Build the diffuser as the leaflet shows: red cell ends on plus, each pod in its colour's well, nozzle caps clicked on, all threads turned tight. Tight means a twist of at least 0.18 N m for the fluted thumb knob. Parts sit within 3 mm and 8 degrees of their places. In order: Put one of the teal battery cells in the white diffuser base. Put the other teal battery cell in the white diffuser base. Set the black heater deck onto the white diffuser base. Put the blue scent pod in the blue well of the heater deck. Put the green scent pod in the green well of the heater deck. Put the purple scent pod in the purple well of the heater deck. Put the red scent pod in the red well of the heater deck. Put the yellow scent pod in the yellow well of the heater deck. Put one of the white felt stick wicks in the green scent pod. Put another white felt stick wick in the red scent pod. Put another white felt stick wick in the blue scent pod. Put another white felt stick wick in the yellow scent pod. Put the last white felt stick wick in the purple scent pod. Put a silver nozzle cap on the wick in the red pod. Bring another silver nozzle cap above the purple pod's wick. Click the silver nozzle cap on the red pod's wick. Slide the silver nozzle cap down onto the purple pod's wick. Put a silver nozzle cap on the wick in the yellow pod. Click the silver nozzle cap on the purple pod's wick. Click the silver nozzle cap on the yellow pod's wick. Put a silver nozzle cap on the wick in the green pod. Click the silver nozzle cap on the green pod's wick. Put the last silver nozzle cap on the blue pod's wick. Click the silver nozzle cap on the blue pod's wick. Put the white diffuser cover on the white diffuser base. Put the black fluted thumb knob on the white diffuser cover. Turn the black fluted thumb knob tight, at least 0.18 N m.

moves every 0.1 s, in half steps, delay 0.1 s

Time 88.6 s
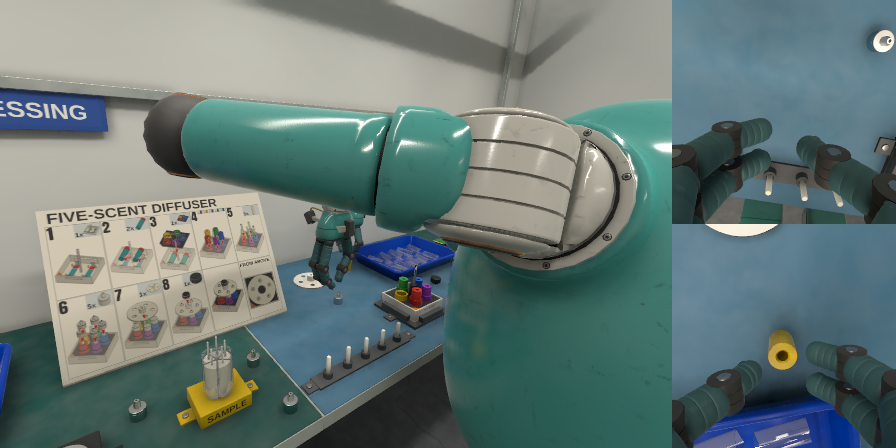C516 R513590491496600505449493586028t500477645i512522647m488522647e582516458 L501574407500600501568499573016t500517645i512484646m488484647e457504347

R500502500502500501500
R500502500
R500502500
R500508500
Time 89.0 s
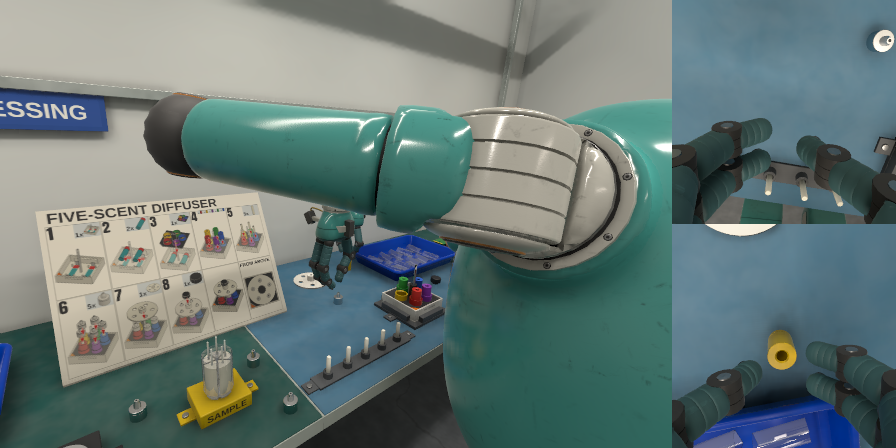C516 R513590491496600506449492586028t500477645i512522647m488522647e583516459 L501574407500600501568499573016t500517645i512484646m488484647e457504347

R500518500
R500524500
R499526502t500503500i500496500m500496500
R499524502t500503499i500497499m500497499
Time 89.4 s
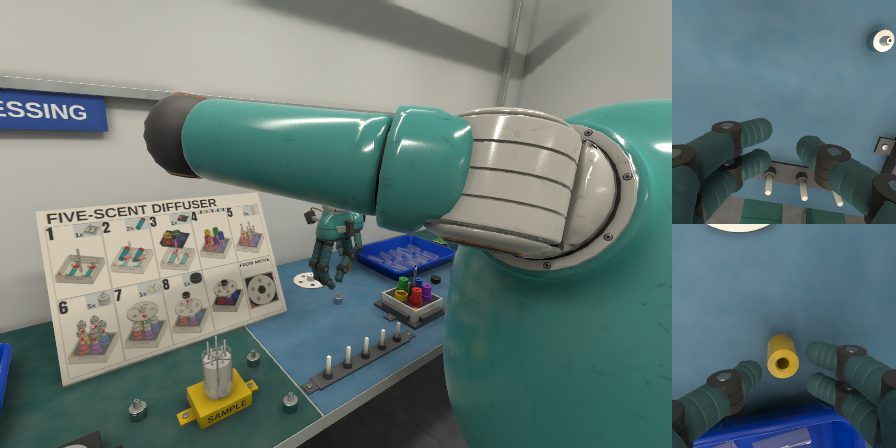C516 R513595491496600506449492586027t500477645i512522647m488522647e582519458 L501574407500600501568499573016t500517645i512484646m488484647e457504347

R500520500t500503500i500497500m500497500
R502510501t500503499i500497499m500497499
Rt500507498i500494498m500494498
Rt500501500i500499500m500499500
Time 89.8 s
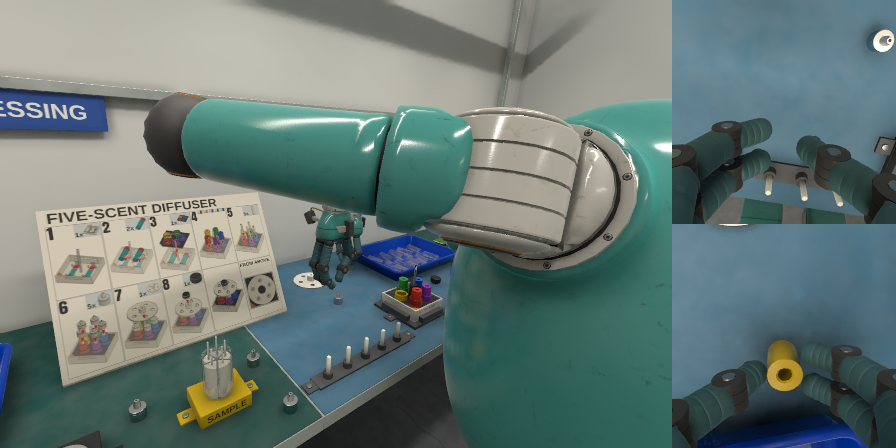C516 R513598491496600506449492586018t500482644i512517646m488517646e581521457 L501574407500600501568499573016t500517645i512484646m488484647e457504347

Rt500503500i500497500m500497500
Rt500507498i500494499m500495499
Rt500510496i500492497m500492497
hold
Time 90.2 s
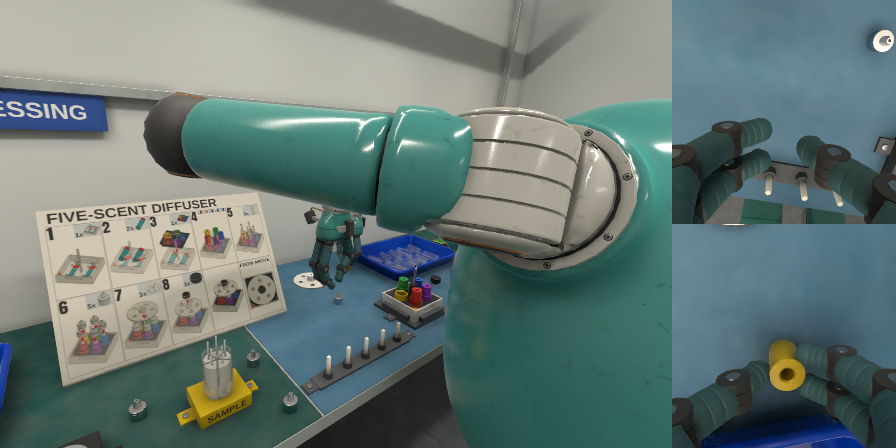C516 R513598491496600506449492586014t500484644i512515646m488516646e581521457 L501574407500600501568499573016t500517645i512484646m488484647e457504347

Rt500510497i500492498m500492498
Ri500492498
hold
R500494496m500491497
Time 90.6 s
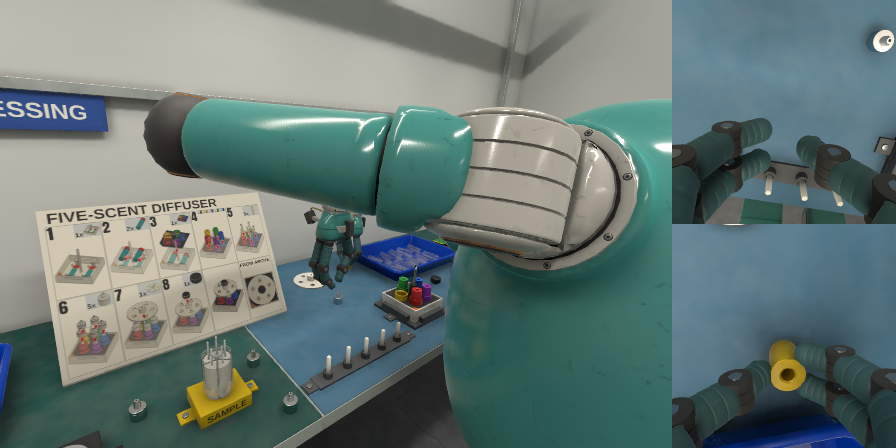C516 R513598491496600506449492586013t500485644i512515646m488515646e581521457 L501574407500600501568499573016t500517645i512484646m488484647e457504347

R503474483
R508454467
R516444442
R521446422500500500500
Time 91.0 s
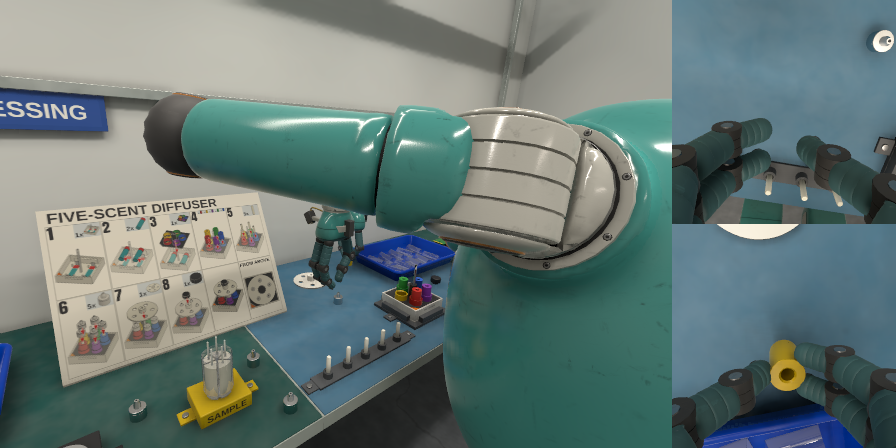C516 R515589484496600506449492586013t500484645i512515646m488515646e588514462 L501574407500600501568499573016t500517645i512484646m488484647e457504347

R525450412
R525456408
R525462405e524460507
R524466407
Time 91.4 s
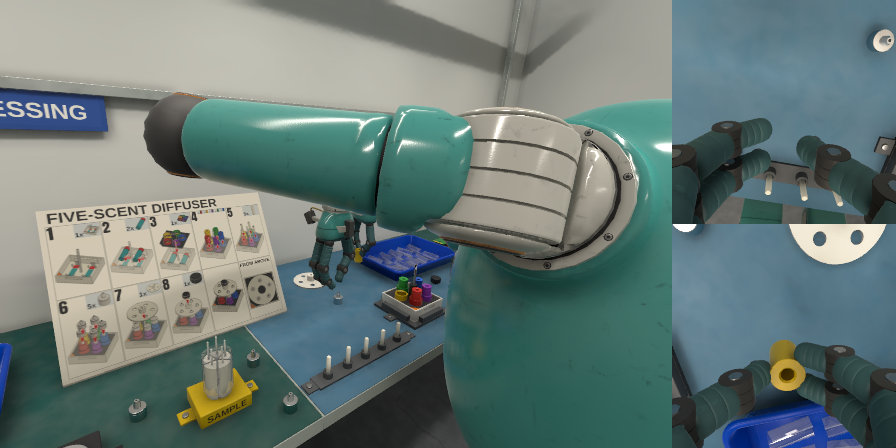C516 R521579463495600507449492586013t500484645i512515646m488515646e596504465 L501574407500600501568499573016t500517645i512484646m488484647e457504347

R523476416
R519486434
R510492464500500500500
hold
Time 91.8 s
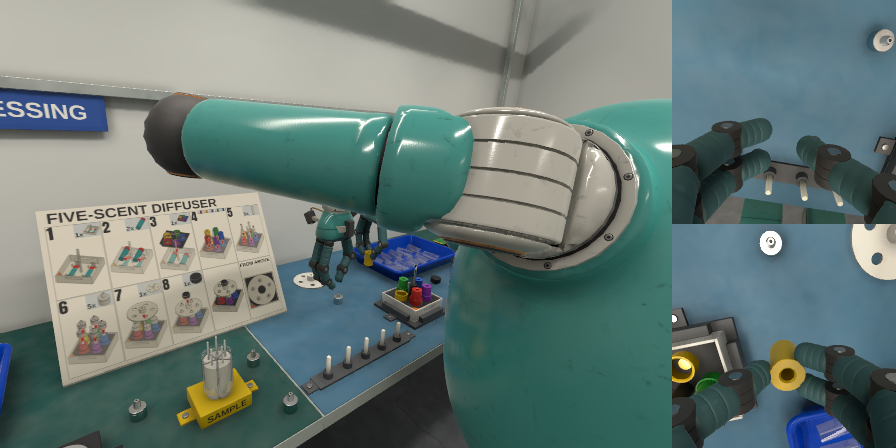C516 R525576449495600507449492586013t500484645i512515646m488515646e597500465 L501574407500600501568499573016t500517645i512484646m488484647e457504347

hold
hold
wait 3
R499500497
hold
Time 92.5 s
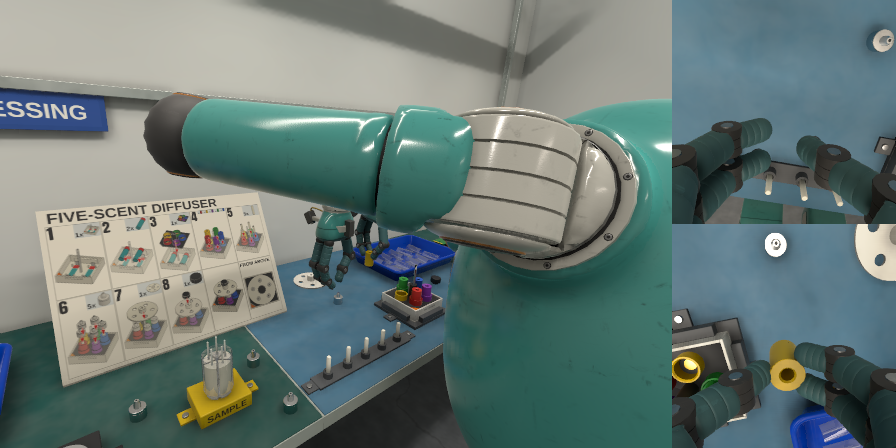C516 R525576449495600506449492586013t500484645i512515646m488515646e597500465 L501574407500600501568499573016t500517645i512484646m488484647e457504347

R500500500
hold
hold
B495499500
B482498501
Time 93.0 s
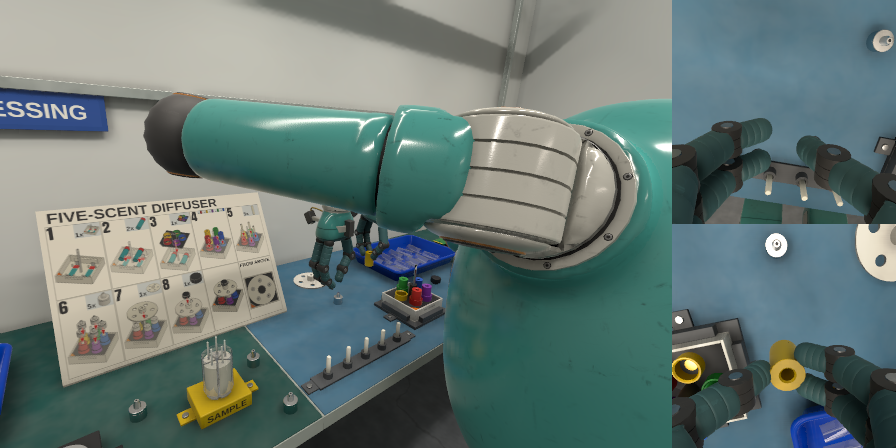C516 R525576449496600506449492586013t500484645i512515646m488515646e598500465 L501574406500600501568499573016t500517645i512484646m488484647e458504347

B467496501
B456494502
B453493502
B459494501
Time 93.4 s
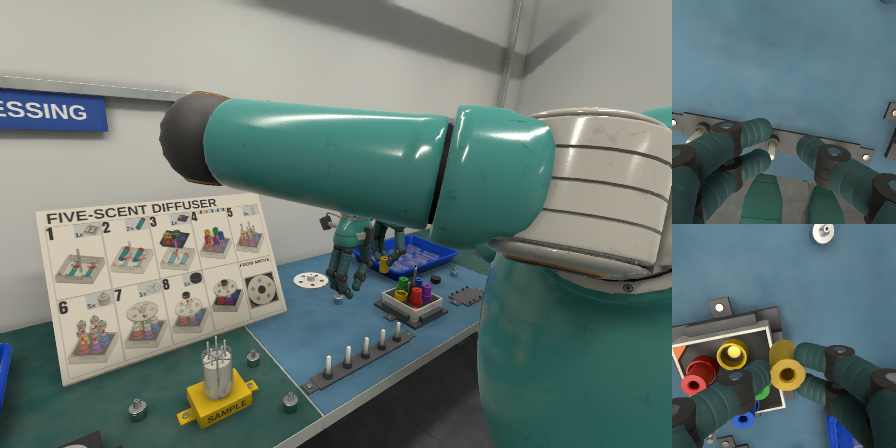C516 R538575435495600507449492585013t500484645i512515646m488515646e610500453 L514574393499600501568499574016t500517645i512484646m488484647e470504334

B473496501
B489499501
hold
hold
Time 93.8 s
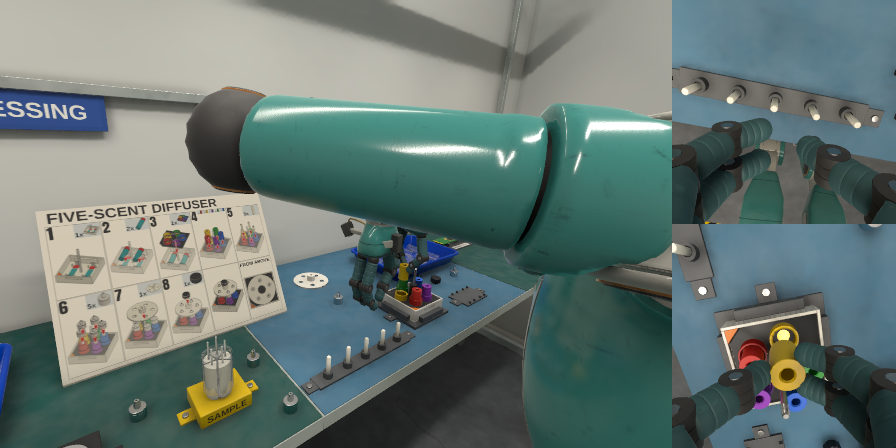C516 R543576430495600507449492585013t500484645i512515646m488515646e615500447 L519574388499600501567499574016t500517645i512484646m488484647e476504328

hold
hold
hold
hold
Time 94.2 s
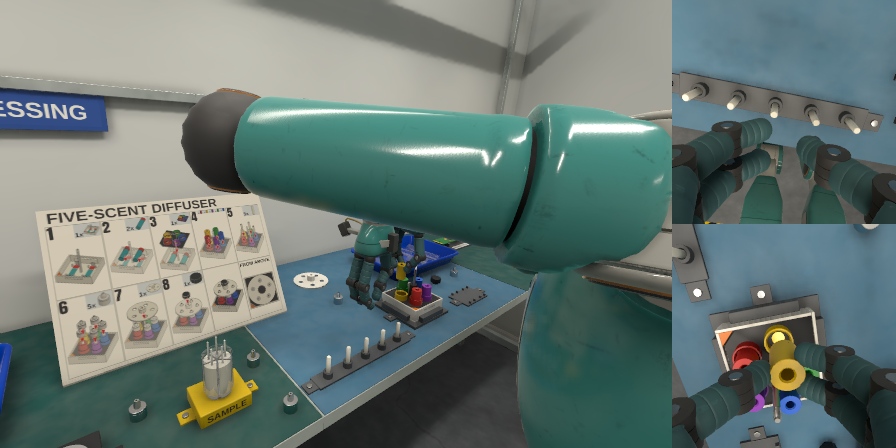C516 R543575431495600507449492585013t500484645i512515646m488515646e615500448 L519574388499600501567499574016t500517645i512484646m488484647e475504329

hold
R500514500 L491516488497470501500
R503528499 L482534475496438502500
R504536498 L477544469493422503500
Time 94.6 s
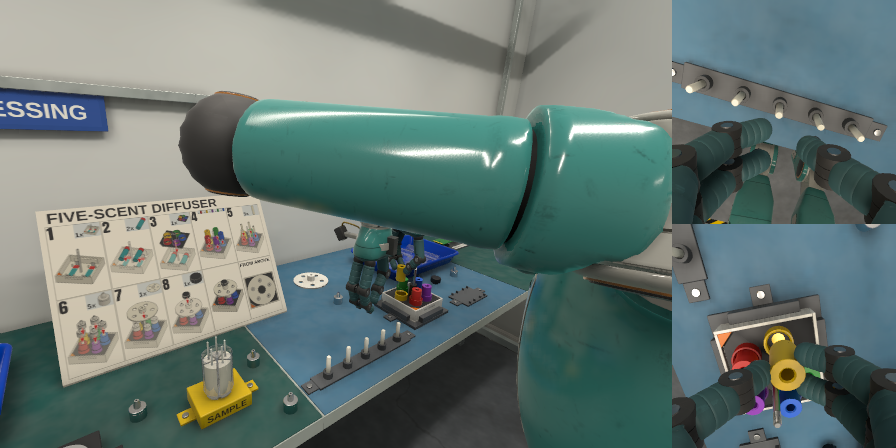C516 R543579431496600506449492585013t500484645i512515646m488515646e614502448 L517578386499600500549501587016t500517645i512484646m488484647e474506327

R501532498 L477546469492418502500
R502520501 L477544469493420500500
L479540473494430501500
L489524484497458501500
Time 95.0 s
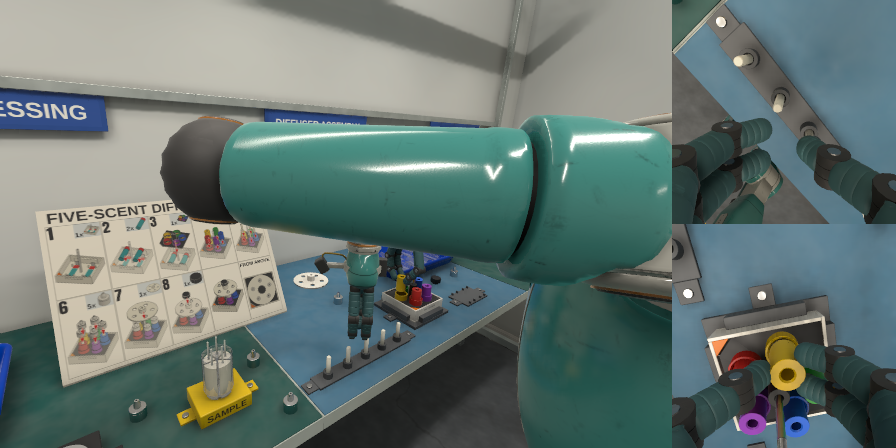C516 R543583431495600506449492585013t500484645i512515646m488515646e614505448 L512588379500600494492506599016t500517645i512484646m488484647e473511322

hold
R500500500 L500500500
hold
hold
R503508502498502499500
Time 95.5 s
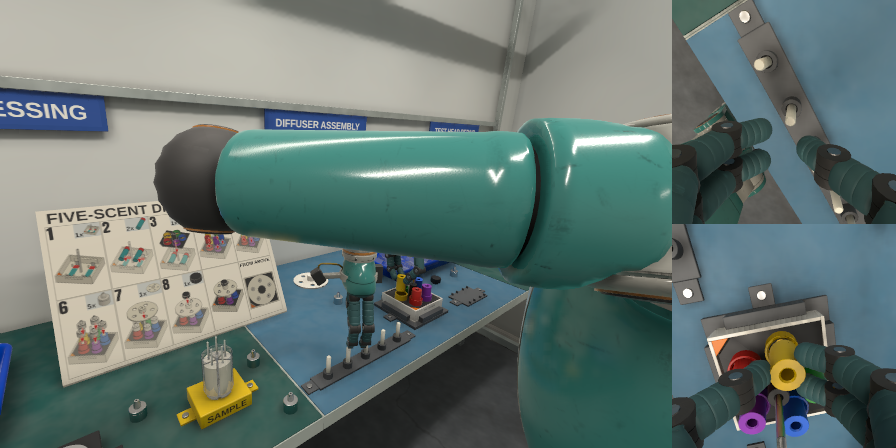C516 R543583431495600506449492585013t500484645i512515646m488515646e614505448 L511589378501600494486506599016t500517645i512484646m488484647e472512321

R507514504
R507510504
R502504501
R500508500
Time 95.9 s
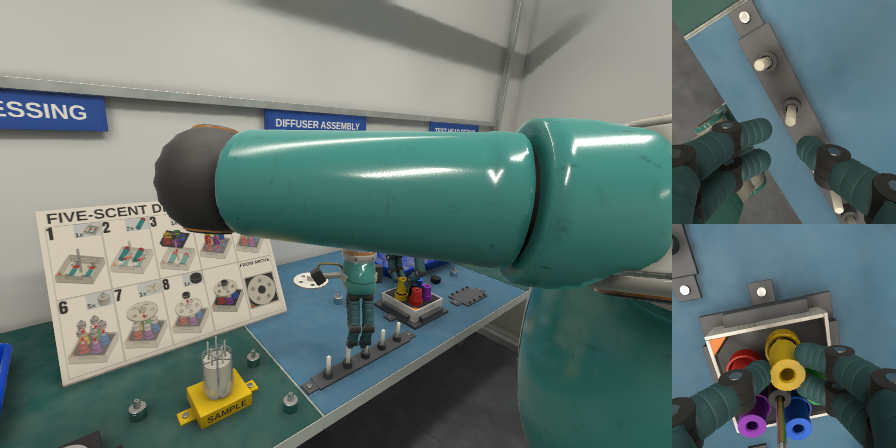C516 R544585431496600506449493586013t500484645i512515646m488515646e615506448 L511589378501600494486506599016t500517645i512484646m488484647e472512321

R500514500
R500520500
R500522500
R500514500
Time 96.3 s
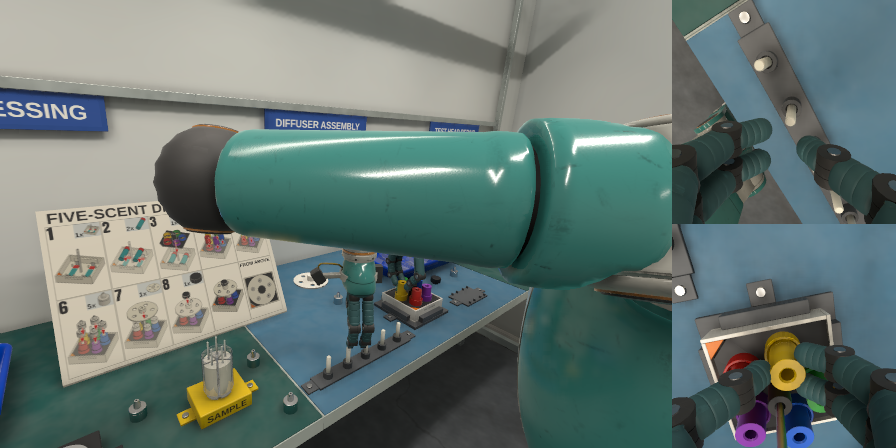C516 R544589431496600506449493586013t500484645i512515646m488515646e614508448 L511589378501600494486506599016t500517645i512484646m488484647e472512321

hold
hold
L496508502
L495518504499500502500t500496500i500504500m500504500
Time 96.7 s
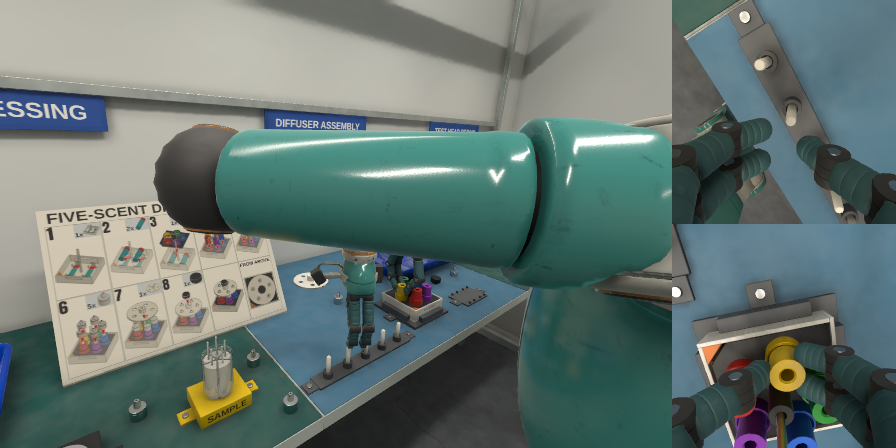C516 R544589431496600506449493586013t500484645i512515646m488515646e614508448 L511589378501600494486506599016t500517645i512484646m488484647e473512321

L496530502t500497499i500501500m500502499
L499534502t500494498i500504499m500505498
Rt500511496 L500522500t500499500i500501500m500501500
Lt500497499i500503499m500503499e501496503
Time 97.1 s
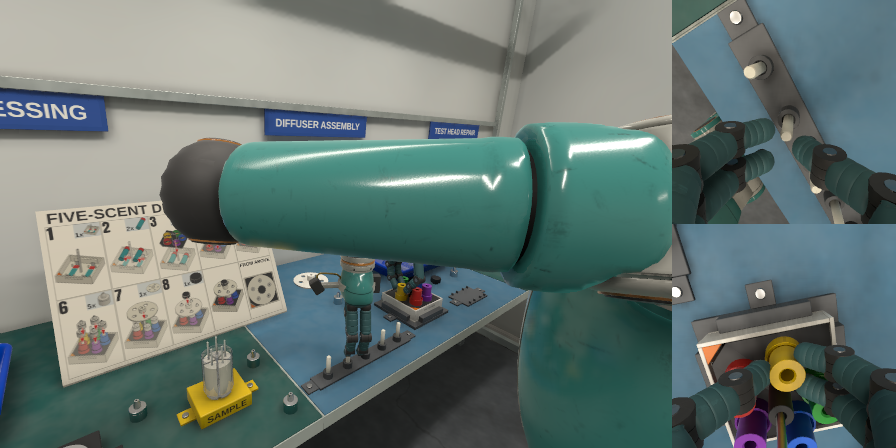C516 R544589431496600506449493586013t500484645i512515646m488515646e614508448 L511594379500600493486507599010t500514645i512486646m488487646e473515322

Lt500501501i500501501m500500501
L499500502t500499500i500501500m500501500
Lt500499501i500501501m500501501
Lt500497500i500505500m500504500
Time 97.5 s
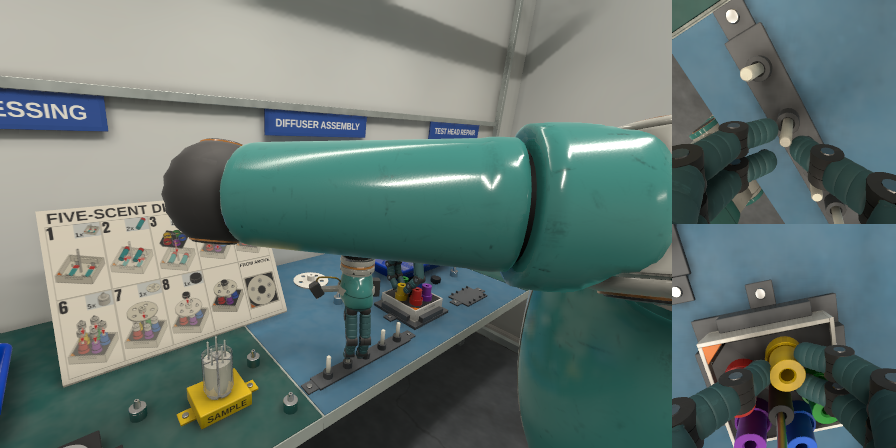C516 R544589431496600506449493586013t500485645i512515646m488515646e614508448 L511595379500600494486506599007t500512645i512488646m488488646e473515322

Lt500496500
Lt500496500i500505500m500505500
Lt500501500i500500499m500504500
L500500500t500501500i500502499m500502500
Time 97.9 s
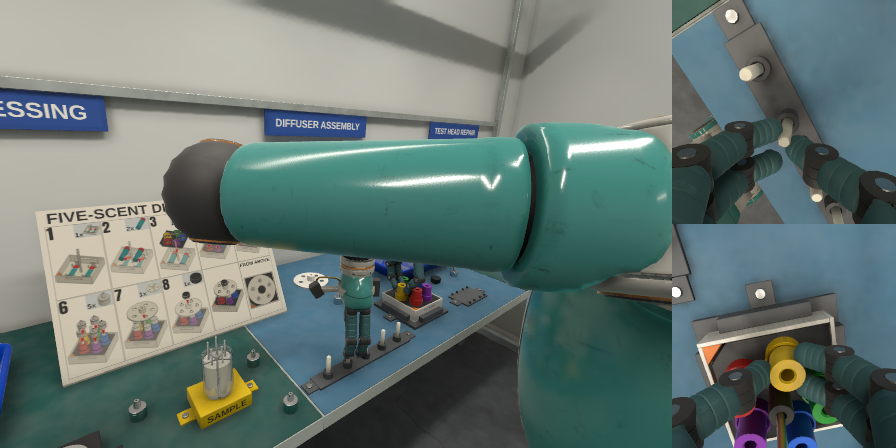C516 R544589431496600506449493586013t500485645i512515646m488515646e614508448 L511595379500600494486506599001t500510646i512491647m488493646e473515322

Lt500497498i500504498m500501499
Lt500493498i500505499m500501499
hold
Lt500495498
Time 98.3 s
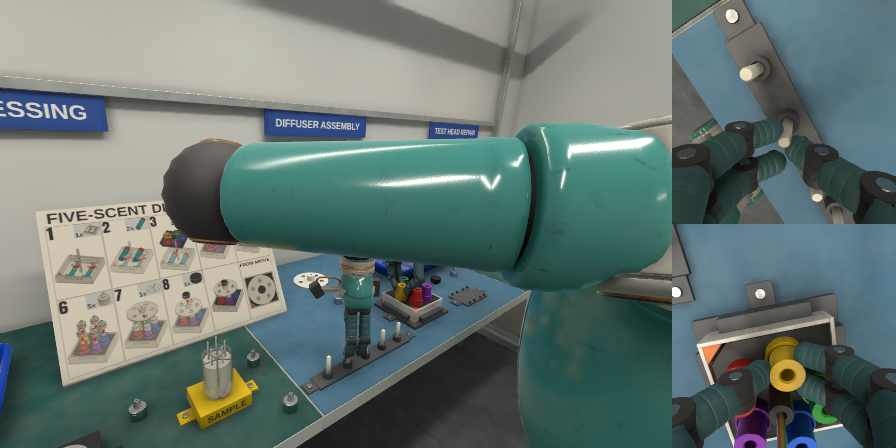C516 R544589431496600506449493586013t500485645i512515646m488515646e614508448 L511595379500600494486506599000t500508645i512491647m488495646e473515322

Li500507497m500501499
hold
R500500500 Lt500497499
hold
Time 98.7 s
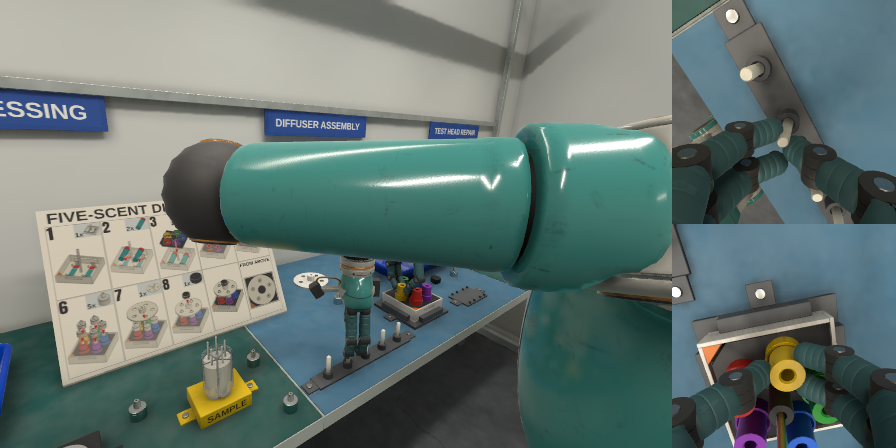C516 R544589431496600506449493586013t500485645i512515646m488515646e614508448 L511595379500600494486506599000t500508645i512491647m488496645e473515322

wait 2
Rt500509496i500494498m500493498
Rt500504498i500497499m500497499
Rt500499500i500501500m500501500
Rt500498500i500502500m500502500
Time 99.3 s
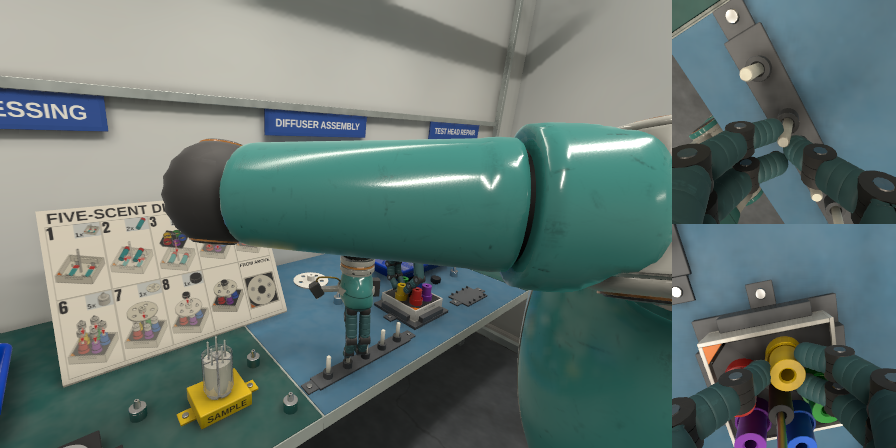C516 R544589431496600506449493586014t500484645i512515646m488515646e614508448 L511595379500600494486506599000t500508645i512491647m488496645e473515322

Rt500497500i500503500m500503500
Rt500497500i500503500m500503500
hold
hold
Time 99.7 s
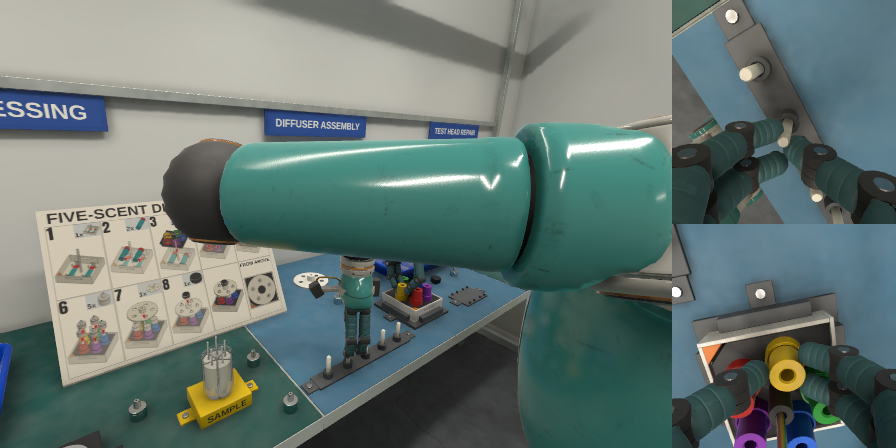C516 R544589431496600506449493586020t500481645i512518646m488518646e614508448 L511595379500600494486506599000t500508645i512491647m488496645e473515322

hold
hold
hold
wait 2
L500490500
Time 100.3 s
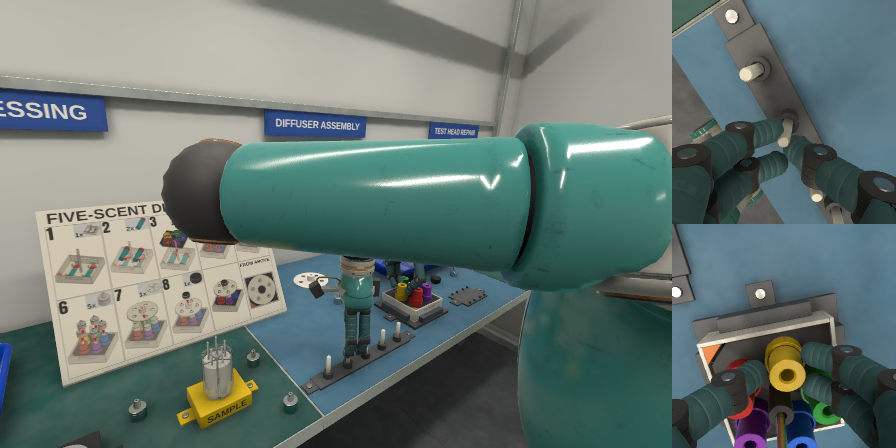C516 R544589431496600506449493586022t500480645i512519646m488519646e614508448 L511595379500600494486506599000t500508645i512491647m488496645e473515322

L500478500
R500484500 L505460510
R502464501t500501501i500498501m500499501 L512442522500504500500
R506444506t500501500i500499500m500499500 L528438546497520501500
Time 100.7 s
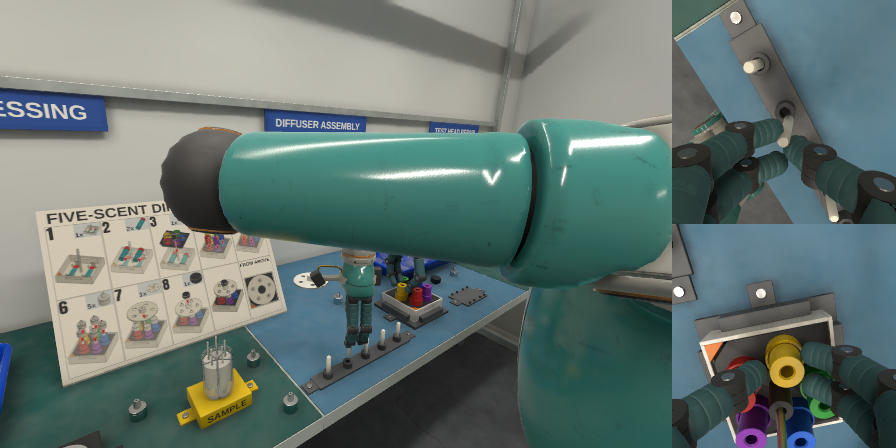C516 R544585431496600506449493586022t500480645i512519646m488519646e615506448 L512587381500600494487506599000t500508645i512491647m488496645e473511324

R513432510t500504499i500497499m500497499 L542444570497540501500
R530430523498516499500t500500501i500499500m500499500 L551456585497550501500
R550438538498538499500t500502500i500498500m500498500 L555468590499554502500
R567458548497552498500t500500501i500500501m500500501 L557478591499556502500
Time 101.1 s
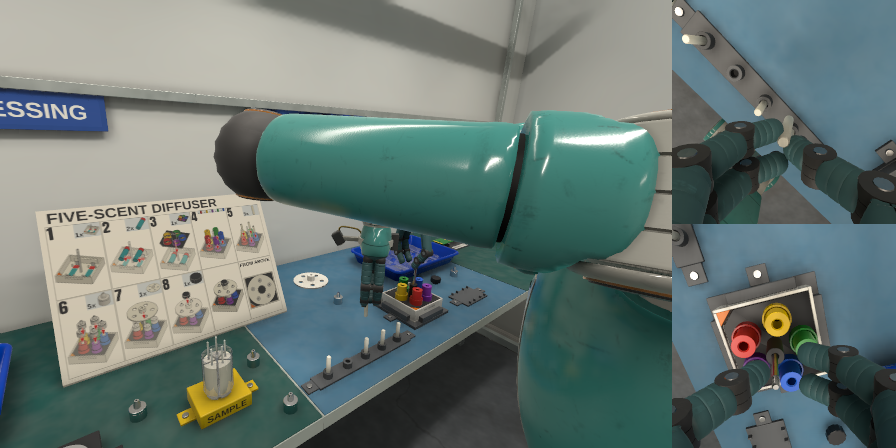C516 R549572435496600506457493590018t500482645i512517646m488518646e620500449 L521577396497600492517508598000t500508645i512491647m488496645e479508337

R574474555497560498500t500502500i500499500m500499500 L557482591501558503500
R578490557497566498500t500501500 L557488594501558503500
R579502558496566500500m500499500e576488502 L557492594501558503500
R579510558496566500500 L557496594501558503500
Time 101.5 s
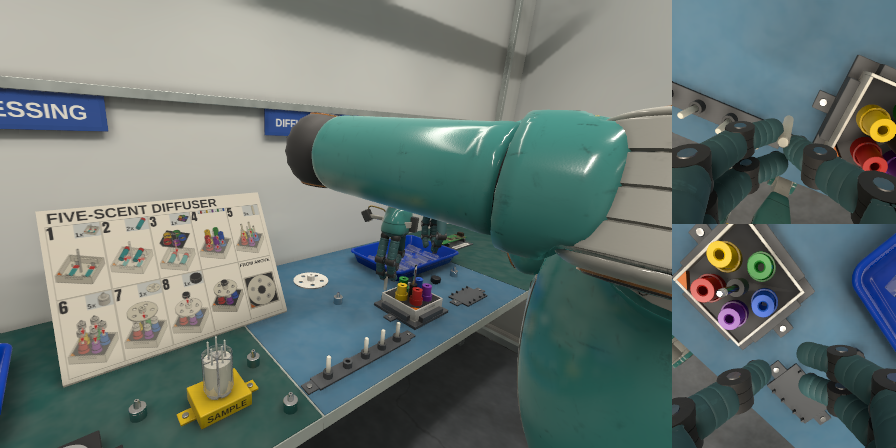C516 R568568449500600503509497600016t500483645i512516647m488517646e641495452 L535574419492599494562510578000t500508645i512491647m488496645e499507361

R578514557497566501500 L556500593501558503500
R579522555497566501500 L550510582502546504500
R576524556497564501500 L542514570502530504500
R567524551497548501500 L525512543502516501500
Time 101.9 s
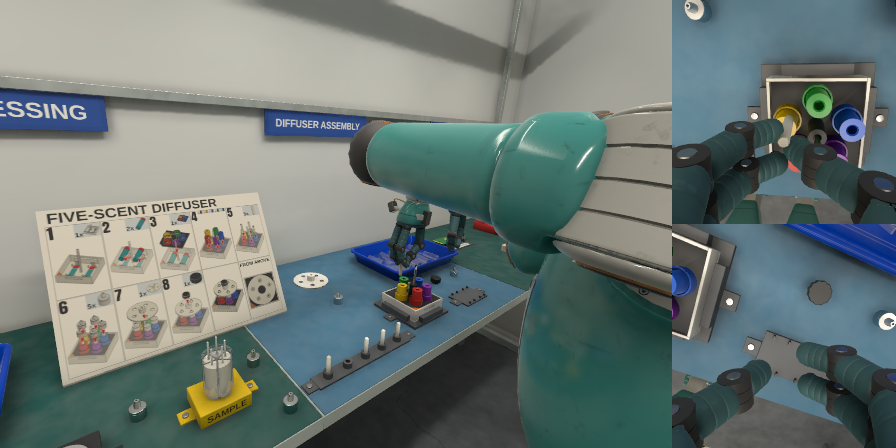C516 R585572461499600500556500583016t500483645i512516646m488516646e657495450 L546575438488599496584512553000t500508645i512491647m488496645e520509373

R557522542499530502500 L507504516502506501500
R533514523500516500500
hold
hold
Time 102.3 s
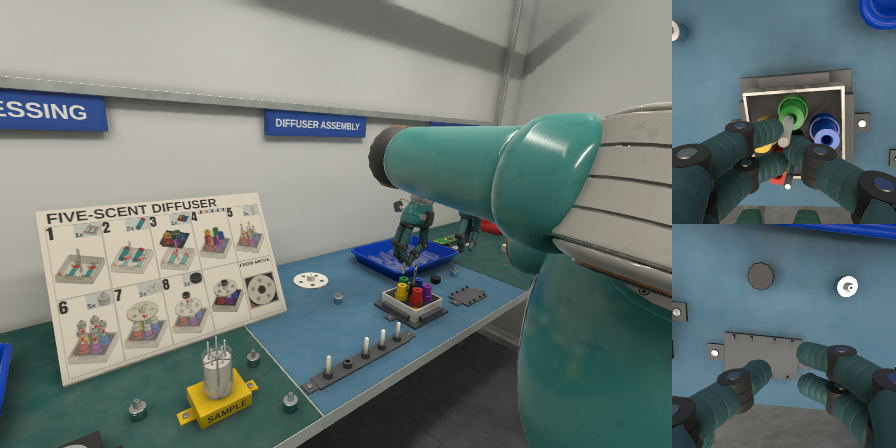C516 R593575467499600500568501573016t500483645i512516646m488516646e663496449 L547575440487599497585512550000t500508645i512491647m488496645e523509374

R500500500
L500502500
L501506498499500497500
L501512498498500496500
L501512498
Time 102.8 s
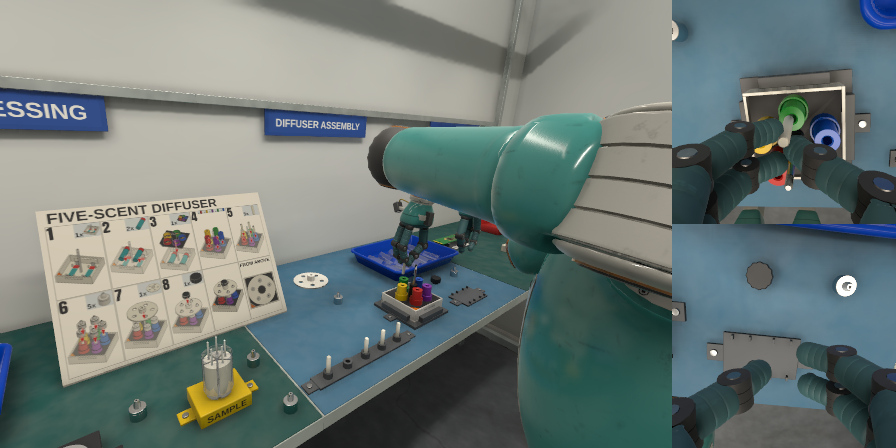C516 R593575467499600500568501573016t500483645i512516646m488516646e663496449 L547576439489599497586511550000t500508645i512491647m488496645e523510374

hold
L500508500
L500514500
L500526500
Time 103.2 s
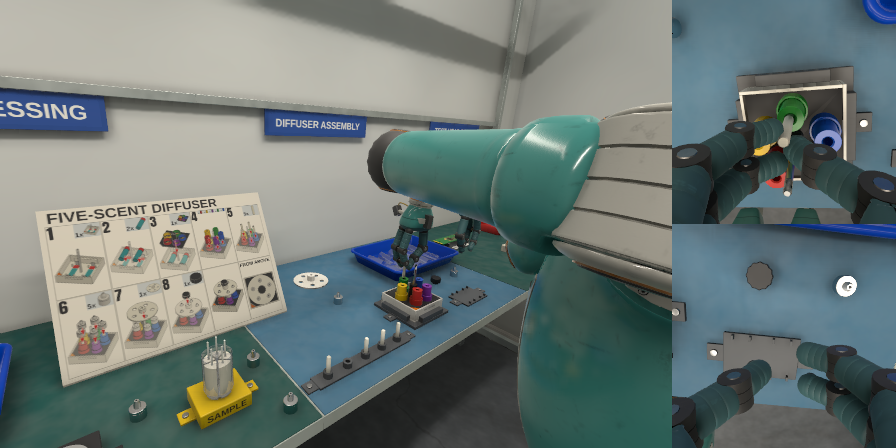C516 R593575467499600500568501573016t500483645i512516646m488516646e663496449 L547579439489599496586511550000t500508645i512491647m488496645e523512374

L500536500
L500530500
hold
hold
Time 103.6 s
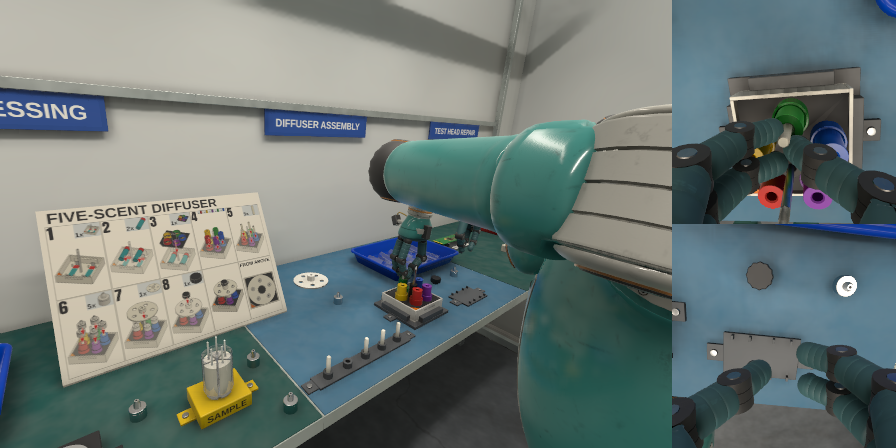C516 R593575467499600500568501573016t500483645i512516646m488516646e663496449 L547585439489599496586511551000t500508645i512491647m488496645e524515374

hold
Li500505498
Lt500498499i500502499
Lt500501500i500499500
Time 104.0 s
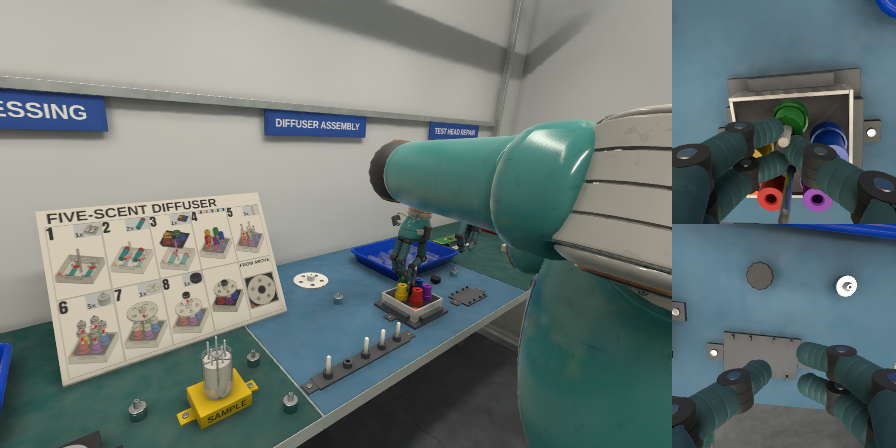C516 R593575467499600500568501573016t500483645i512516646m488516646e663496449 L547585439489599496586511550000t500508645i512491647m488496645e524515374

Lt500502500i500498500m500498500
Lt500503500i500497500m500496500
Lt500504500i500496500m500495500
hold
